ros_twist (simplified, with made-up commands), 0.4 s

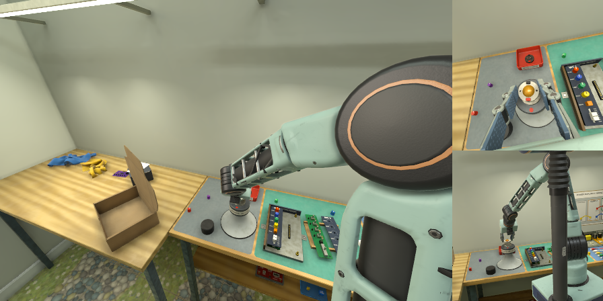R 548 108 184, 65 -11 -75, -17 -99 0, 45. Camera 11 140 673, 88 4 -47, 5 -100 0

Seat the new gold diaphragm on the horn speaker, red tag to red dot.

twist: {linear: {x: -0.004, y: 0.002, z: -0.014}, angular: {x: 0.00, y: 0.00, z: 0.00}}
gripper: {position: 0.042}
